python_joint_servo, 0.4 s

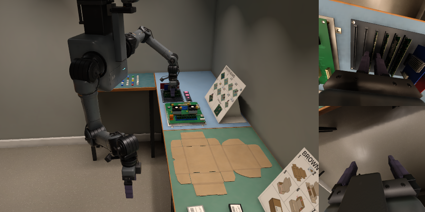R joints -3 -5 39 121 -5 -116 -48, 313 -448 99, 0 0 -100, 24 -97 0, 94. L joints 76 98 -117 91 -50 1 102, 225 651 39, 0 0 -100, -34 94 0, 19. Torso joints 495. Base. Camera 673 -1230 897, -25 86 -45, 96 28 -1
right.servo_j([-0.047, -0.089, 0.677, 2.116, -0.095, -2.022, -0.837])
right.gripper.move(0.094)
left.servo_j([1.335, 1.713, -2.042, 1.582, -0.868, 0.025, 1.788])
left.gripper.move(0.019)
torso.move(0.495)
base.move(0.000, 0.000, 0.000)

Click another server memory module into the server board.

left.servo_j([1.324, 1.701, -2.059, 1.573, -0.836, 0.031, 1.793])
